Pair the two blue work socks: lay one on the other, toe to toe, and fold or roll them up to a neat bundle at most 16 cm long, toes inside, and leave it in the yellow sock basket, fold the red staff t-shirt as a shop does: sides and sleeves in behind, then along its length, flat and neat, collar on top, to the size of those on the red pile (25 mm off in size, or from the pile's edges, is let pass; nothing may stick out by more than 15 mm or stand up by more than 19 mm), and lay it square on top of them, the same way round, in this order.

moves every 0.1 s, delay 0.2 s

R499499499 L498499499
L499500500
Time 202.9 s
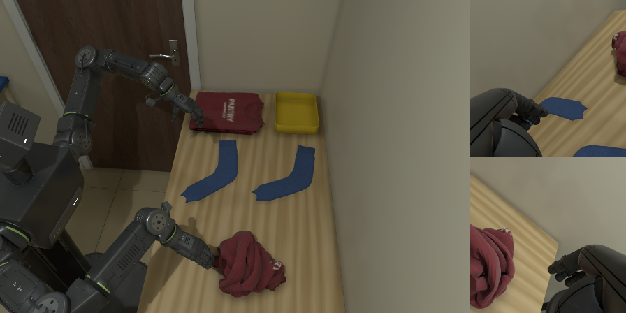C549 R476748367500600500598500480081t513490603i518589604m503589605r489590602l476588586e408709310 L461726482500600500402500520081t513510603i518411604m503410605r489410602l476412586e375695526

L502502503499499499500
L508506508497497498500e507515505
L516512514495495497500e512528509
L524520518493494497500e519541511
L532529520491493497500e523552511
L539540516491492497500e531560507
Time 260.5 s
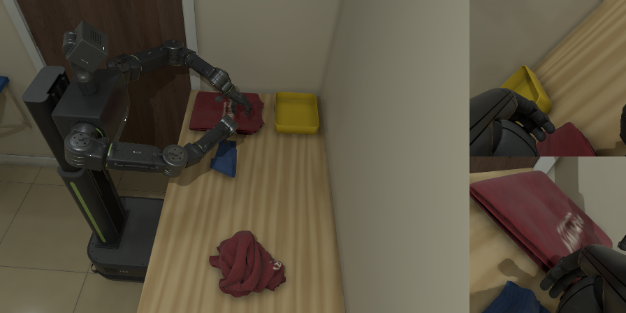C549 R494804538500600500501500600036t513515604i518563605m503563605r489563602l477565592e448750459 L510784558500600500400500507037t513485604i517436605m503436605r490436603l477433591e431740612

hold
hold
hold
R499503500
R499508501
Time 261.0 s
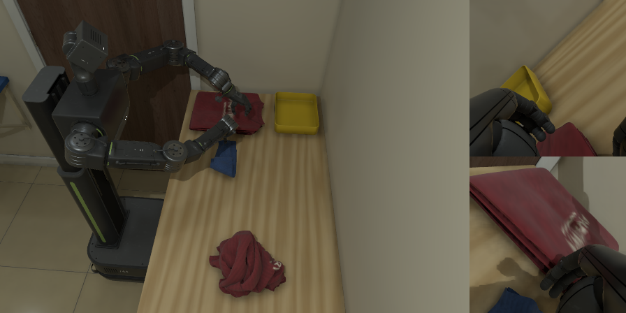C549 R493807541500600500500500600036t513515604i518563605m503563605r489563602l477565592e448751463 L510784558500600500400500507037t513485604i517436605m503436605r490436603l477433591e431740612

R499513502
R498516502499500500500
R499515501
R498513501
R498509500
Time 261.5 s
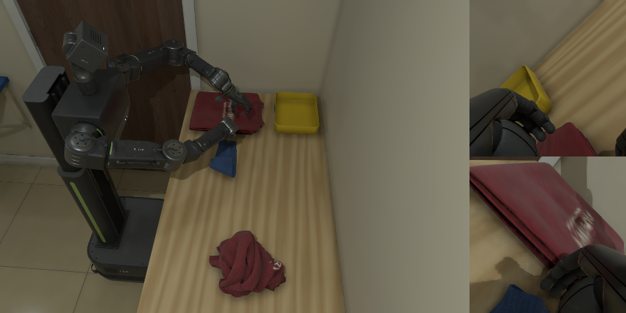C549 R494812542500600499500501600036t513515604i518563605m503563605r489563602l477565592e446753466 L510784558500600500400500507037t513485604i517436605m503436605r490436603l477433591e431740612

R498504499
hold
hold
R499503497500500500500t501503500i500498500m500498500r500498500l500497500
R499503496t501505500i500496500m500495500r500496500l500495500
R499502494i500496500r500496500l500495500
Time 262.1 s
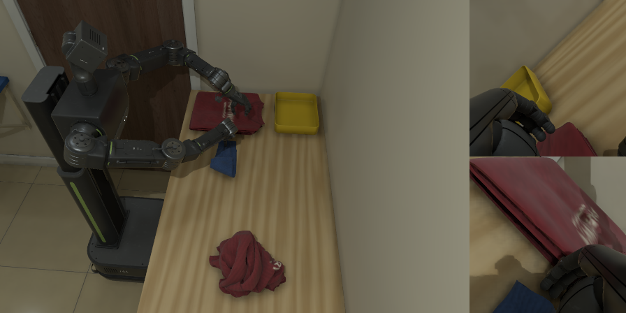C549 R493814542500600498500502600036t512515604i518563605m503563605r489563602l477565592e445753468 L510784558500600500400500507037t513485604i517436605m503436605r490436603l477433591e431740612

R499502493i500496500m500495500r500495500l500495500
R499502492i500496500m500495500r500496500l500495500
R499502492t500503501i500496500r500496500l500495500
R499502492i500496500m500495500r500496500l500495500
R498502493t500501501i500496500m500495500r500496500l500495500
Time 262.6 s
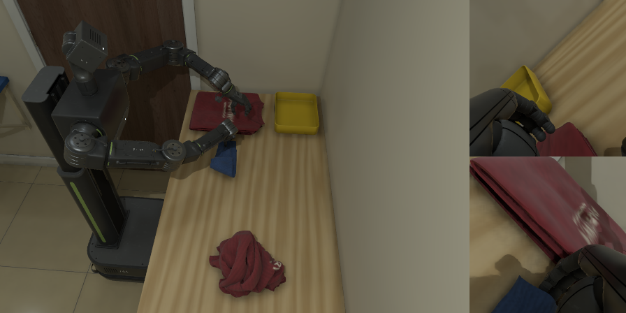C549 R494814540500600498500502600021t513522603i518557605m503556605r489556602l476556592e446754465 L510784558500600500400500507037t513485604i517436605m503436605r490436603l477433591e431740612

Rt500502501i500496500m500495500r500496500l500495500
R499503496t500501501i500496500m500495500r500496500l501495500
Rt500501501i500495500m500495500r500496500l501495500
Rt500502501i500495500m500495500r500496500l500495500
Rt500502501i500495500m500495500r500495500l500495500
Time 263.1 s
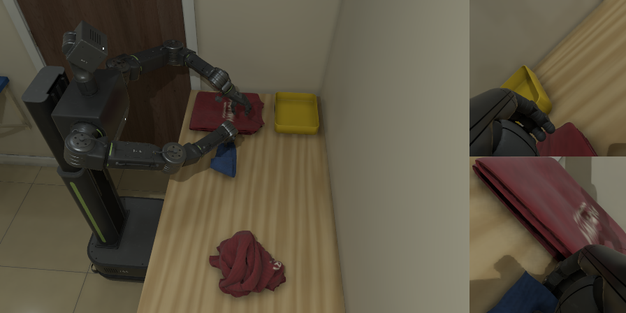C549 R493814539500600498500502600010t513528604i518552605m503550605r489551602l477550592e446754464 L510784558500600500400500507037t513485604i517436605m503436605r490436603l477433591e431740612

Rt500503501i500495500m500494500r500495500l500495500
Rt500505500i500494500m500494499r500495500l500495500
Rt500501500i500494500m500493499r500495500l500496500
R499504498i500493498m500493498r500495500
Rt500506498i500496498m500497498r501495500
